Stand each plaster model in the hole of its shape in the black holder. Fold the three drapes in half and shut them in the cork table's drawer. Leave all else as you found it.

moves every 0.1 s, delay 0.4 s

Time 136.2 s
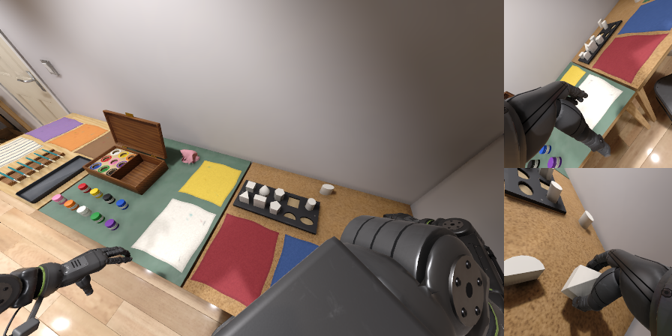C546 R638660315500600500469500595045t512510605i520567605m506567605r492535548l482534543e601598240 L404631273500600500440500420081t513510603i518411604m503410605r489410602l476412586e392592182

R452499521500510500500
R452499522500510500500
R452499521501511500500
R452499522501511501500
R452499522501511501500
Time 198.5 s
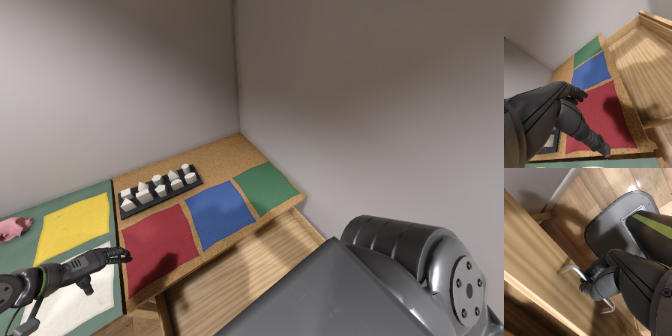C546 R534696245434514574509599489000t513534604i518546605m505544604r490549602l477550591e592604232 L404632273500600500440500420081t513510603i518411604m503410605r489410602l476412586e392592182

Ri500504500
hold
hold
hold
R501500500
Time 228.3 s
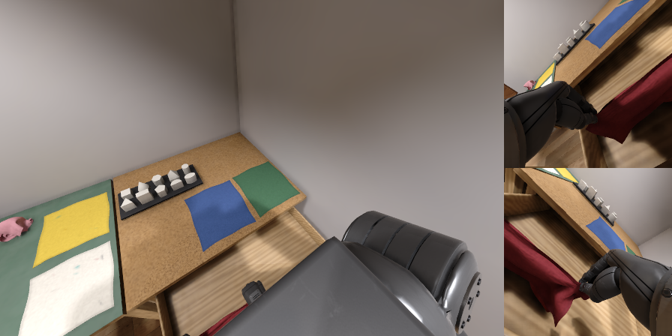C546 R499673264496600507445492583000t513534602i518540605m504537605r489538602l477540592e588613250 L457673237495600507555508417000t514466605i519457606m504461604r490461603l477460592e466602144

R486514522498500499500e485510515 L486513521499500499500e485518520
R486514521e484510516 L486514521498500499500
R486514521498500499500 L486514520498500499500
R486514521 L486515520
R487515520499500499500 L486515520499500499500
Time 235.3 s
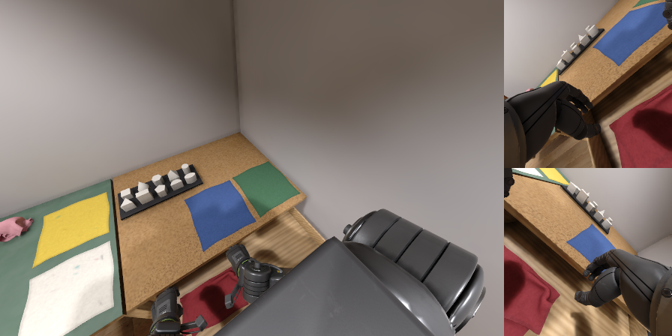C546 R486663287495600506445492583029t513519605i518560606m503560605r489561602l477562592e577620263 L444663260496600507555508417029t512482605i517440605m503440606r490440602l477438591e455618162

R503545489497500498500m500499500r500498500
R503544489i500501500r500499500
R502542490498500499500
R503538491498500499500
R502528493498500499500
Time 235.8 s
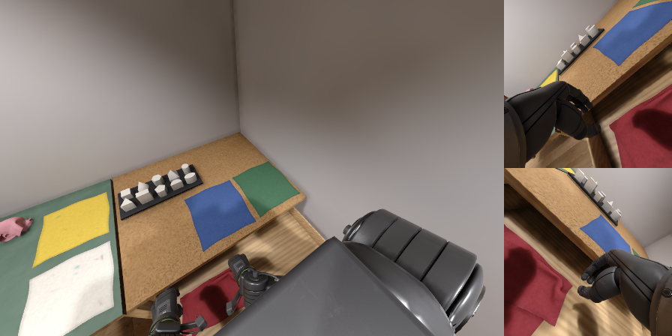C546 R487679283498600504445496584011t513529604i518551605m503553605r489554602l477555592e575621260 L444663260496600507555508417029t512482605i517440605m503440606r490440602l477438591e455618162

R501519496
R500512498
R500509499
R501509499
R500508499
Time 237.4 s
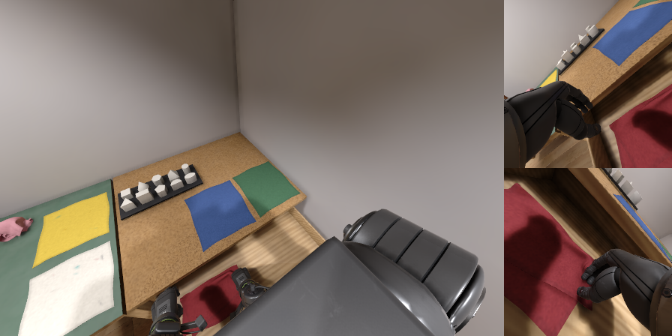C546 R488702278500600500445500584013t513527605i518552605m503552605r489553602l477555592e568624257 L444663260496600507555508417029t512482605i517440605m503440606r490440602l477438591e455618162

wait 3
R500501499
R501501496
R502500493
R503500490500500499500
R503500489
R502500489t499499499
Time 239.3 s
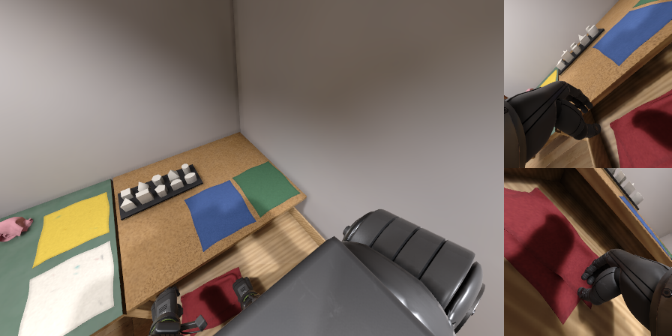C546 R490703270501600500445500584014t512526604i518552605m503552605r489552602l477554592e569623251 L444663260496600507555508417029t512482605i517440605m503440606r490440602l477438591e455618162

Rt499489504i500506502m500504502r500506500l500505500
Rl500506500
Rm500503501
Ri500501500
Rm500501500
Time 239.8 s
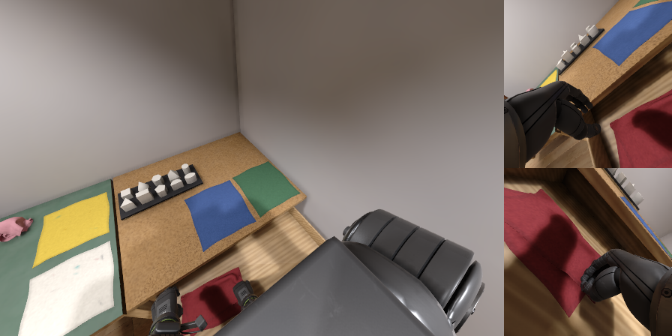C546 R490703268501600500445500584000t513537601i518547604m503548604r489547602l477549592e569623250 L444663260496600507555508417029t512482605i517440605m503440606r490440602l477438591e455618162

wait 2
R500497500500500501500
R500494501
R502491504502501502500
R504491508503501502500
R505493512503500502500
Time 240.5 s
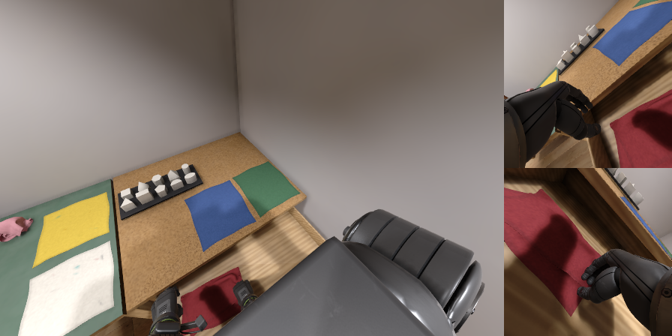C546 R490703268501600500445500584013t513526605i518552605m503552605r489553602l477555592e569623250 L444663260496600507555508417029t512482605i517440605m503440606r490440602l477438591e455618162

R506496515503500502500
R507498516503500502500
R507499516503500502500
R506500514503500502500
R504500511
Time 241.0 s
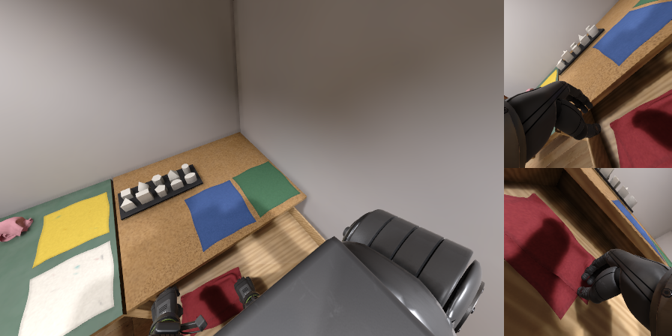C546 R491700270498600503446497584013t513526605i518552605m503552605r489553602l477555592e572622250 L444663260496600507555508417029t512482605i517440605m503440606r490440602l477438591e455618162

R502500507
hold
hold
hold
hold
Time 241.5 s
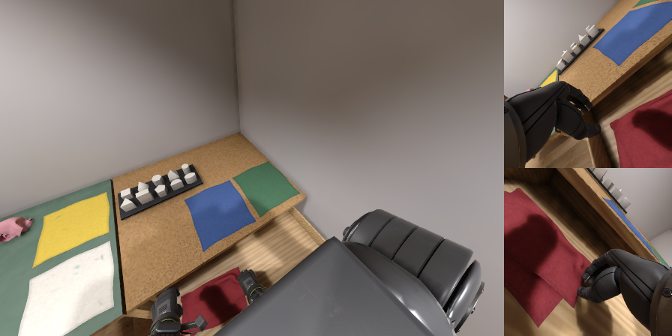C546 R494700277495600507446492584013t513526605i518552605m503552605r489553602l477555592e574621253 L444663260496600507555508417029t512482605i517440605m503440606r490440602l477438591e455618162

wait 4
R501501498
R502503496e500500502
R503506494501499500500
R504508494
R503508495
R501507497
R500506498
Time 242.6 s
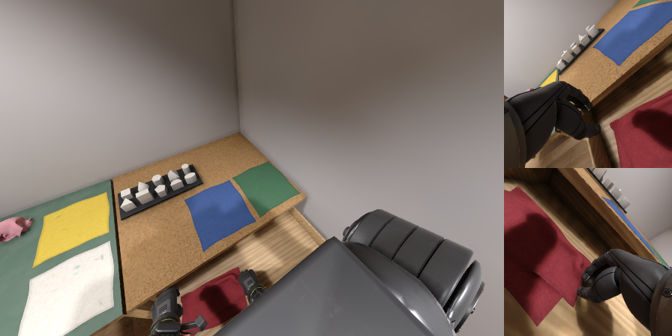C546 R494700277495600507446491584013t513526605i518552605m503552605r489553602l477555592e575621253 L444663260496600507555508417029t512482605i517440605m503440606r490440602l477438591e455618162

R500504500
hold
hold
hold
hold
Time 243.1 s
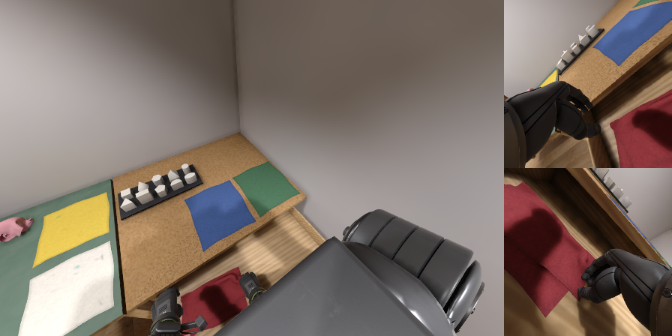C546 R495703275495600508445491583013t512527604i518552605m503552605r489553602l477555592e574621253 L444663260496600507555508417029t512482605i517440605m503440606r490440602l477438591e455618162

R500502499
R501502497t501499500
R501502494t501498500
R502502492
R502501490t501496501
R502501489t501495501
R502501489
R502501490t500494502
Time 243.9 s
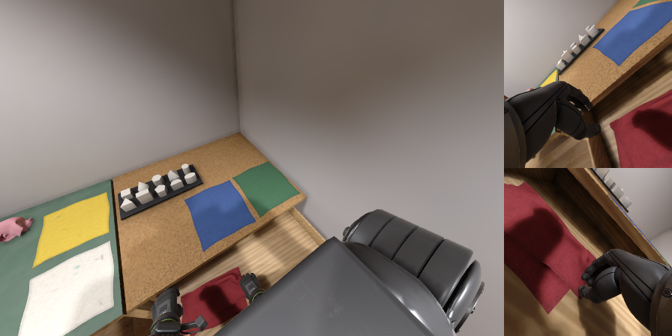C546 R495703274495600508445491583011t512529604i518552605m503552605r489553602l477555592e574621252 L444663260496600507555508417029t512482605i517440605m503440606r490440602l477438591e455618162

R503501490
R503501490t500494502
R503502490
R503502490t500494501
R503502491t500493501
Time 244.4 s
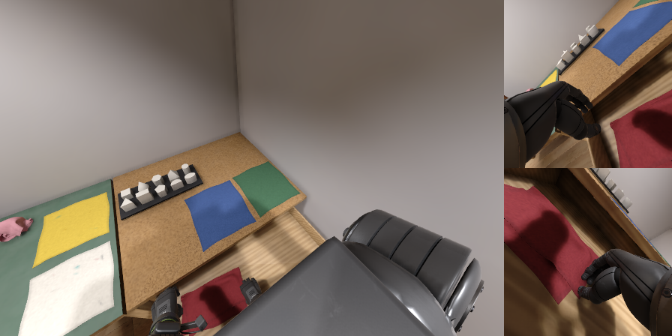C546 R496703270495600508445491583011t513528604i518552605m503552605r489553602l477555592e574621250 L444663260496600507555508417029t512482605i517440605m503440606r490440602l477438591e455618162

R502502493
hold
R501502498t501493502
hold
R501502499
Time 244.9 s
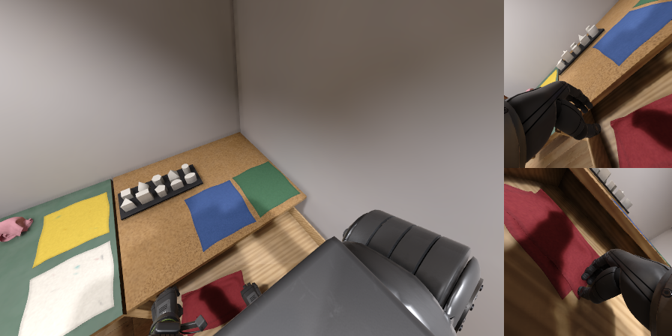C546 R497703266495600508445491583012t512527604i518552605m503552605r489553602l477555592e575620248 L444663260496600507555508417029t512482605i517440605m503440606r490440602l477438591e455618162

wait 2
R500502498t501492501
R500502497499500500500
R499502495
R499502494t502492501
R498501493t502493501
R498498494
R499492496t502495501
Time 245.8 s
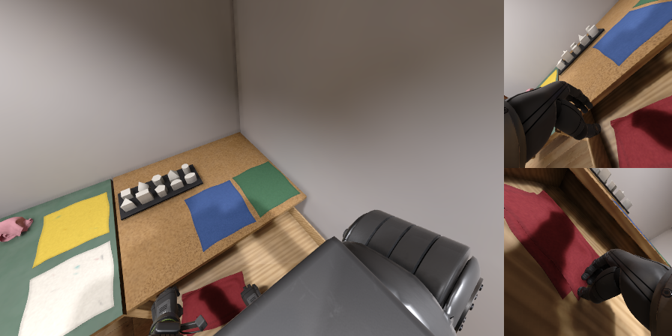C546 R497703265495600508445491583013t512527605i518552605m503552605r489553602l477555592e575620247 L444663260496600507555508417029t512482605i517440605m503440606r490440602l477438591e455618162

R499485499t501497501
R499472503t499503500
R498462506t499506499e515493504
R498454508e516492505
R497453508e515492505
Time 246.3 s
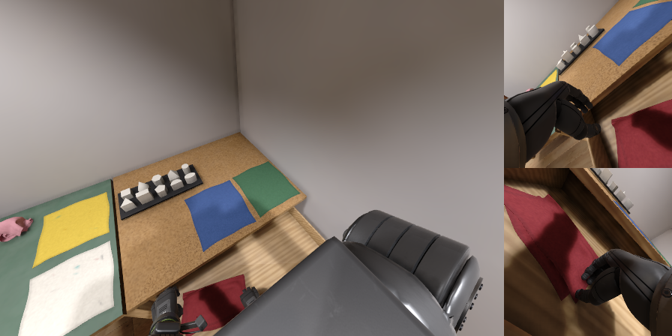C546 R496702263495600507445492583019t514521605i518552605m503552605r489553602l477555592e575620246 L444663260496600507555508417029t512482605i517440605m503440606r490440602l477438591e455618162

R498459507e511494503
R498469505e508496502
R499481504e504498501
R499491502e501499501
hold
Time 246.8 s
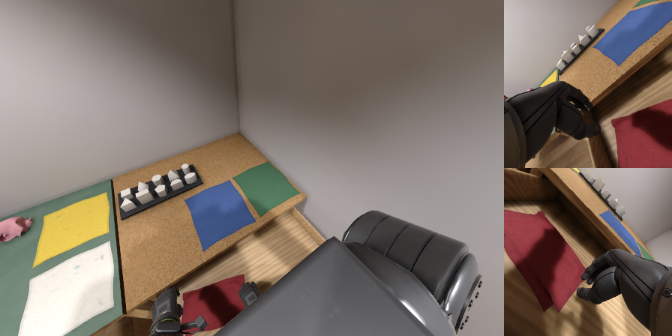C546 R496689264495600507445492583015t513525605i518552605m503552605r489553602l477555592e581617247 L444663260496600507555508417029t512482605i517440605m503440606r490440602l477438591e455618162

hold
hold
hold
hold
hold
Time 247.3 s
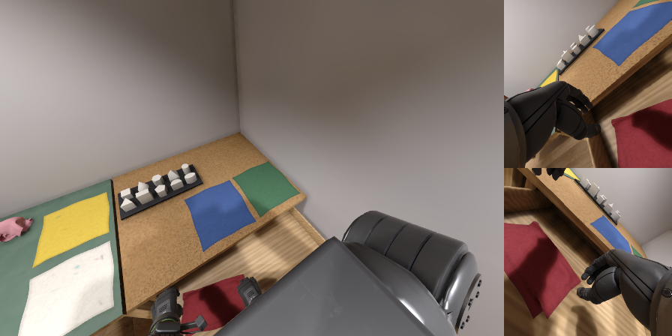C546 R495678266495600507445492583014t513526605i518552605m503552605r489553602l477555592e583615247 L444663260496600507555508417029t512482605i517440605m503440606r490440602l477438591e455618162

hold
R499495510t500495500i500506500m500506500r500506500l500506500 L499499508t500503500i500497500m500497500r500497500l500497500
R498488520t500490500i500511500m500511500r500510500l500510500 L499499518
R498479536r500510500l500509500 L499499531499500500500e498516532
R497472547500501500500 L499500541
R496470554r500502500l500502500 L499499547499501499500e494519549
R495471557 L499499549499501499500e486516551
R494476559500500499500 L499499549499500499500e485513552
R493481561 L498499548499500499500
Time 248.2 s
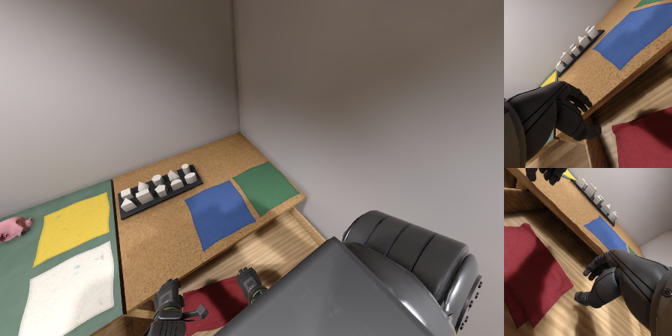C546 R495674274495600507445492583033t513517605i518562605m503562605r489563602l477564592e584616251 L444663267495600507555508417035t512484605i517437605m503437606r490437602l477435591e455620167

R492488563499500499500 L498498548499500499500
R491493564499500499500e487498545 L499498548499500499500
R491496564498500499500 L499498548499500499500
R491497564 L499498548
R490498563498500499500 L499498548499500499500
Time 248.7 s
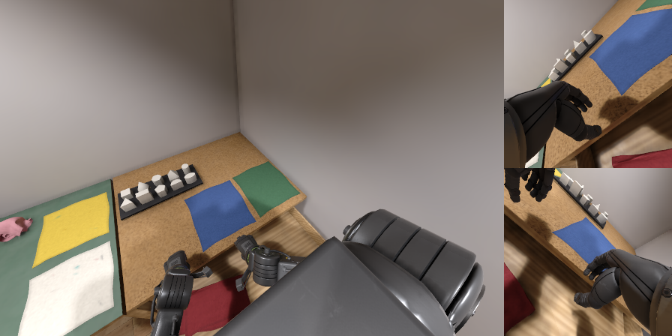C546 R492664299496600506446492584035t513516605i518563605m503563605r489564602l477565592e583616266 L444663287497600504555505416035t512484605i517437605m503437606r490437602l477435591e451627188

R490498563 L499498548e492492550
R490498563498500499500 L499498547499500499500e482488550
R490498564499500499500 L498498547e475484550
R490498563499500499500 L498498547e474480550
R490498561499500499500 L498498546500500499500e477476550
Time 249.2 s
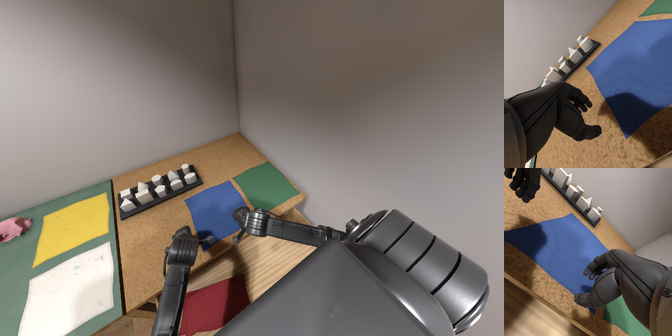C546 R489663323498600504445496584035t513516605i518563605m503563605r489564602l477565592e576615284 L443663306498600502555503416035t512484605i517437605m503437606r490437602l477435591e451627210

R492498552499501499500 L498498539e481476543
R493498540 L498498529500500499500e486479534
R496499522 L498499516500500499500e491486520
R498499509
hold
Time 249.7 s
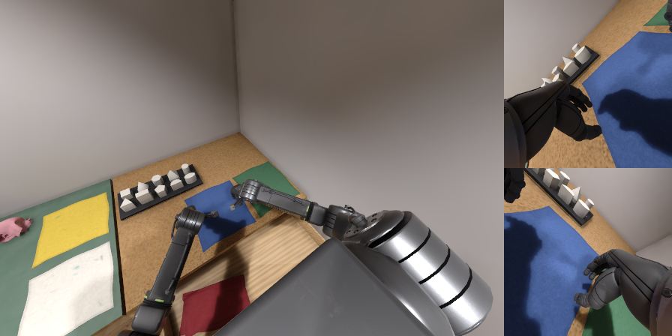C546 R484663353500600500445500584035t513516605i518563605m503563605r489564602l477565592e566612298 L443662328499600500555501416035t512484605i517437605m503437606r490437602l477435591e443620231

R500499499500500500500
L500499499
hold
hold
hold
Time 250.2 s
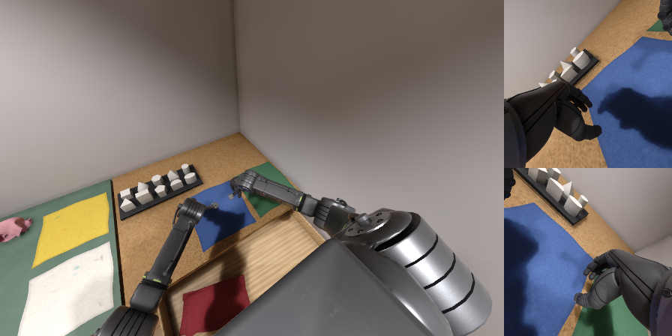C546 R483662361500600500446500584035t513516605i518563605m503563605r489564602l477565592e561610303 L443662335499600500555500416035t512484605i517437605m503437606r490437602l477435591e440615240

hold
R500499498
R500499497 L499499498
hold
hold
R500498498
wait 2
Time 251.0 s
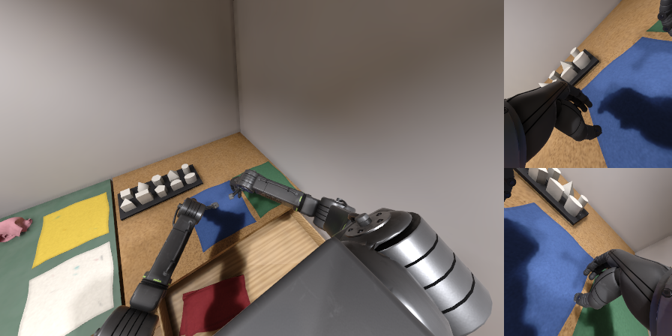C546 R483663361500600500446500584035t513516605i518563605m503563605r489564602l477565592e561610303 L443662335499600500555500416035t512484605i517437605m503437606r490437602l477435591e439615240

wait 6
R500505498 L499504498500501500500
R500510497501501500500 L498510498e495498502
R501519496501502500500 L497519499500503500500e492496503
R501523496501503500500 L496523499500503500500e493496504
R501523497 L497523499500503499500e495496504
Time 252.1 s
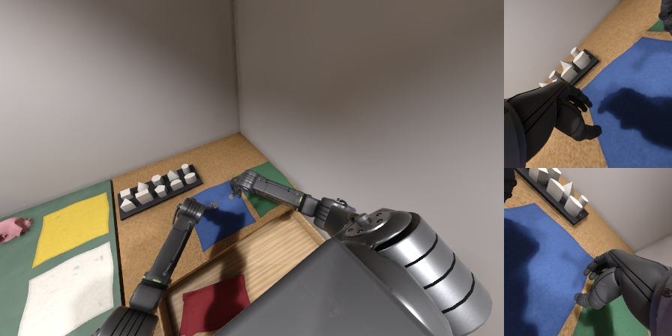C546 R483662361500600500446500584035t513516605i518563605m503563605r489564602l477565592e561610303 L442662334499600500555500416035t512484605i517437605m503437606r490437602l477435591e439615240

R500518498 L498519499e497497504
R500513498500501500500 L499514499e497496504
R500510498 L499510499e497496504
R500507498 L499506499
R500505498 L499505499
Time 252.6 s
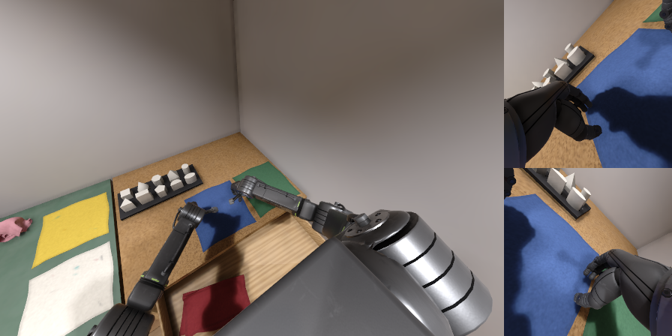C546 R484670360500600500448500585035t513516605i518563605m503563605r489564602l477565592e559613301 L442670334499600500552500414035t512484605i517437605m503437606r490437602l477435591e437614241

hold
Lm500499500
Rt500499500
hold
hold
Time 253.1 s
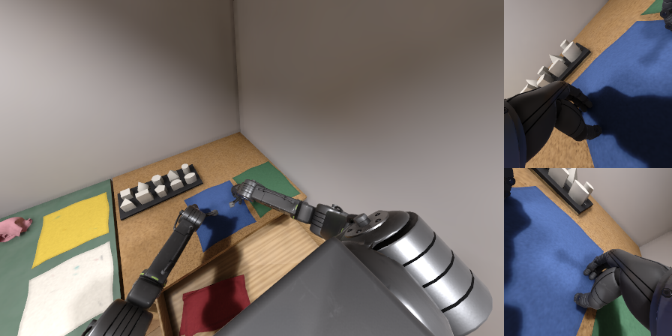C546 R483674360500600500449500586035t513516605i518563605m503563605r489564602l477565592e558614300 L441674335500600500551500414035t512484605i517437605m503437605r490437602l477435591e436613242

Rt500504500i500496500m500495500r500495500l500496500 Lt500495500i500504500m500504500r500505500l500506500
hold
Ri500496500r500495500l500496500 Li500505500m500504500r500506500l500506500
R500503499t500505500i500496500m500495500r500495500l500495500 Lt500494500i500505500m500504500r500506500l500505500
Ri500496500m500495500r500495500l500495500 Li500505500m500504500r500506500l500505500
Rt500505500i500495500m500495500r500495500l500495500 Lt500494500i500506500m500504500r500506500l500505500
Rt500506500i500495500m500495500r500495500l500495500 Lt500492499i500506499m500504500r500506500l500505500
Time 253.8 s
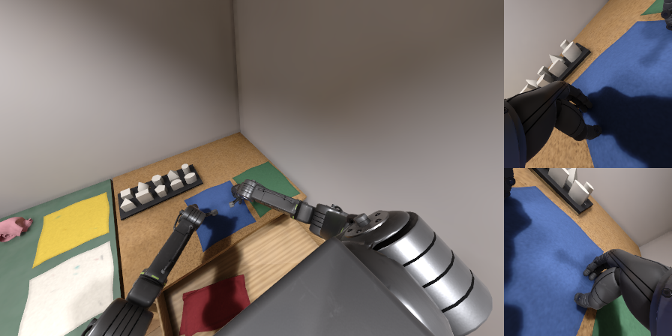C546 R483674360500600500449500586033t513516604i518561605m503562605r489561602l477563592e557614300 L441674335500600500551500414034t512484605i517438605m503439605r490439602l477438591e436613243

Rt500504500i500495500m500495500r500495500l500495500 Li500506499m500504500r500506500l500505500
Rt500502500i500495500m500495500r500495500l500495500 Lt500494499i500506500m500504500r500506500l501505500
Ri500495500m500495500r500495500l500494500 Lt500497499m500505500r500506500l501505500
Ri500494500m500495500r500495500l500494500 Li500504500m500505500r500506500l500505500
Ri500494500m500495500r500495500l500494500 Li500506500m500505500r500506499l500504500
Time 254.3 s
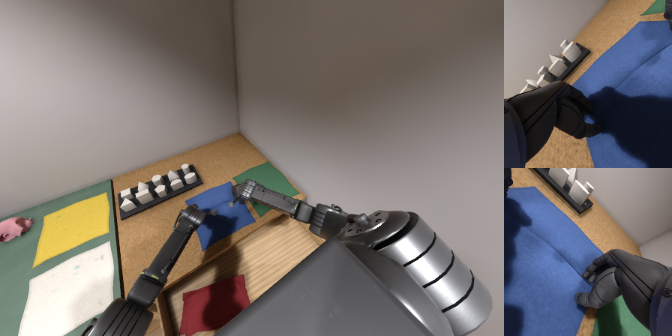C546 R483674361500600500449500586026t512517605i518556605m503555605r489553602l477556592e557614301 L441674335500600500551500414025t512482605i517444606m503445605r490448602l476447591e436613243

Ri500495500m500494500r500495500l500494500 Lm500505500r500505499l500505500
Ri500499499m500494499r500495500l500494500 Li500506500m500505500l500505500
Rm500494499r500495500 Li500502499m500505500
Rt500505499i500497499m500498499 L501503497i500501499m500505500
Rt502518495i499490497m501497498 Li500501499m500505500
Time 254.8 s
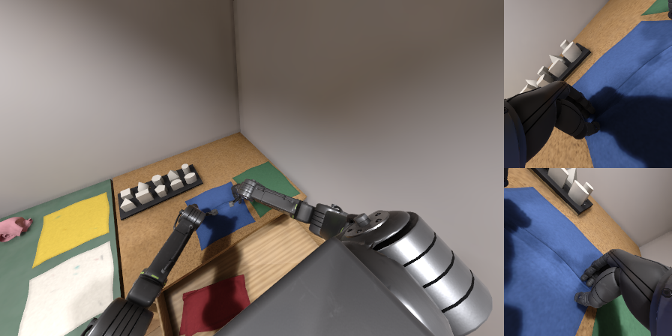C546 R483674361500600500449500586019t512517605i518549606m503547606r489546602l477547592e557614300 L441674336500600500551500414015t512478604i517451605m503451605r490458603l477454592e436612243

Rt503531488i499483493m501495496 Lt501491498i500508497m500501499
Rt505535483i498479490m501492495 Lt503477493i499514494m500504497
Lt505466484i498518490m501507495
Ri500481491m501492496 Lt505465482i498517490m501508496
Rt505528484i498479490m502491496 Lt505465482i497518489m501506497
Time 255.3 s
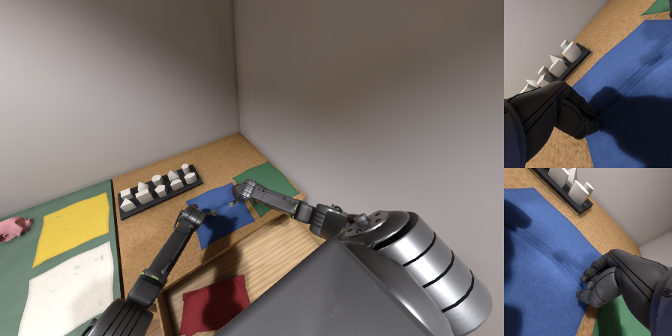C546 R483674360500600500449500586005t513525604i518545605m503540604r489539602l477540592e557614300 L441674335500600500551500414006t512478604i517458605m503460605r490462602l477460592e436613243

Rt504528484
Rt505529484i497479489m502490496 Lm501508496
Rt505530483m502490495 Lt505466481
Rt505531483i497479488 Lm501509496
Rt505531482 Lt505466481
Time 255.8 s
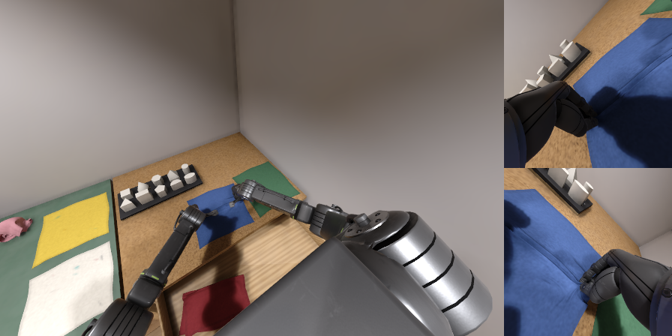C546 R483674360500600500449499586000t513533602i518541605m503538604r489538602l477540592e557614300 L441674335500600500551500414000t513471603i518462604m504464603r490462602l477460592e436613243

hold
Lt505465481
hold
hold
Li496521488
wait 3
R500502499t504527485i497481490m501493496r500502500l499501500 Lt504469483i497518490m501505496r500498501l500498501
Rt502511495i499496497m500505499r500507500l497510501 L499501499t501485493i499503497m500492500r499489502l498491502
R500501499t500491501i500514500m500516501r499519501l499519501 Lt500506500i500485501m500481501r499482501l499483501
Rt500483502i500518501m499518501r500518500l501519500 L499500499t499515501i500481500m500480501r500482500l500482500
R500499499t500480503i499518500m500519501l501511499 L499499499t500518502i499481500m500485500r501489499l501485499
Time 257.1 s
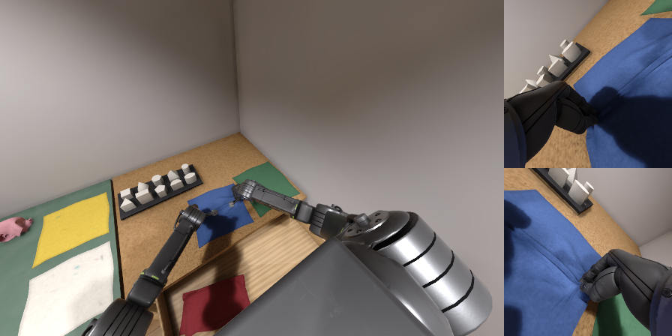C546 R483674360500600500449500586000t513534603i518541605m503538605r489538602l477540592e557614300 L441674335500600500551500414000t513469604i518460605m503464604r490462602l477460592e436613243

R500498499t500488501i499518500m500516500r501508499l501505499 L499498499t500511501i499482500m500485500r501493499l501493499
R500497499t500494500i499514499m500512499l501504499 L500496499i499487499m500488500l501496499
R500495499i500504500m500506500r500503500 L500494499t500502500i500498500m500496500l501499499
R500493498t500499500i501497501m500499501 L500493498t499500500i500504501m500502501r500499500
R500493498t500509499i501497500m500499500l500499500 L500494498t500499500
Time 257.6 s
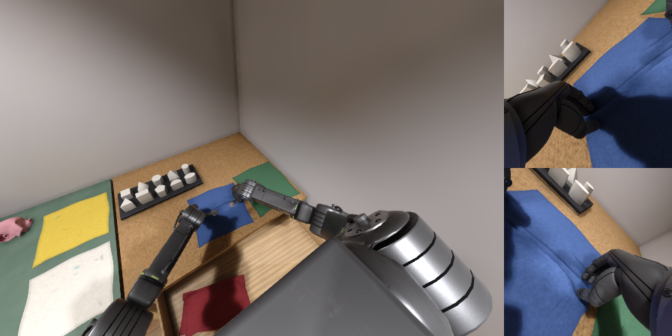C546 R483674360500600500449500586022t513521604i518555605m503556605r489557602l476560593e557614300 L441674335500600500551500414023t513479604i518444605m503445605r489442603l476440593e436613243

Rt501521496i500493499m500496499r500499500l500499500 L500496498
Rt500500501i500498500m500497500r500500501l499500500 Lm500501500
Rt500504499i500495500m500497500r500496500l500496500
R500499499t499489502i500501501m500499501r500501500l500501500
Rr500501500
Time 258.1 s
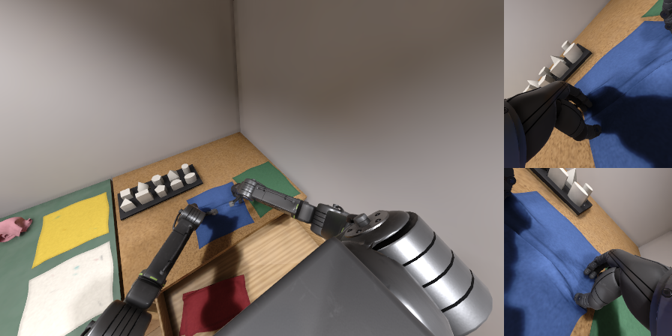C546 R484672360500600500449500586035t513517604i518564605m503565605r489562602l477564592e558613300 L441672335500600500551500414034t512483604i517437605m503437605r490438602l477437591e436613242

Rt500493501r500502500
hold
hold
R500499498t500496500i500504500m500503500r500504500l500503500 L499499500500501500500t500504500i501497500m500497500r500496500l500496500
R501498498500501500500 L499498500500502500500
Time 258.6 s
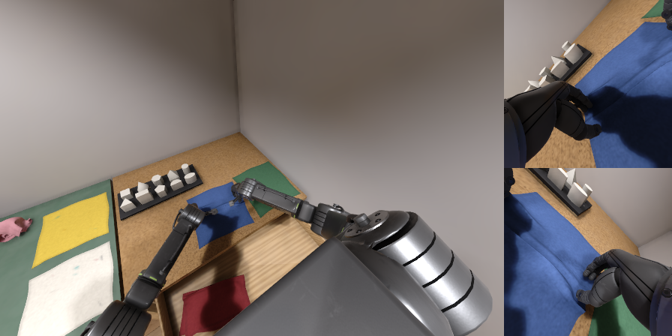C546 R484672360500600500449500586027t512522604i518560605m504562605r489561602l477562592e558613300 L441672335500600500551500414032t513483604i517438605m503438605r490438602l477437591e436613242

R502498497500503500500 L498498501501503500500t500503500i500498500
R503497496l500501500 L498498502501503500500
R502500495501503500500 L497501502501503500500
R502502496 L498503501500502500500
R501506497500502500500 L499506500
R500507498 L500507499
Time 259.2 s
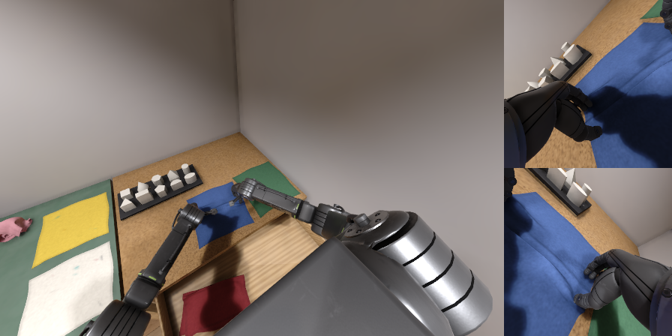C546 R484672360500600500450500586038t512514605i518565606m503565605r489565602l477567592e559613300 L441672335500600500550500413038t513486604i518435605m503435605r490435602l477433591e435613242

R500507499 L500506499
R500505499 L500504499
R500503499
L500502498
hold
